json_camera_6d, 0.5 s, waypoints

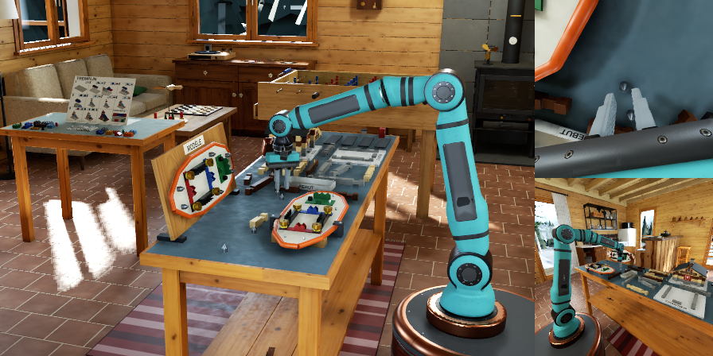R 52 28 2310, -1 96 29, -96 7 -26, 24. Base. Camera 735, 0 -96 -28
{"arm": {"position": [0.052, 0.028, 2.310], "rotation": [0.265, 0.277, -0.924, -0.964, 0.070, -0.256], "gripper": 0.024}, "base": [0.000, 0.000, 0.000]}

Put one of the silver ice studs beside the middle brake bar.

{"arm": {"position": [0.051, 0.062, 2.321], "rotation": [0.265, 0.276, -0.924, -0.964, 0.071, -0.255], "gripper": 0.024}, "base": [0.000, 0.000, 0.000]}
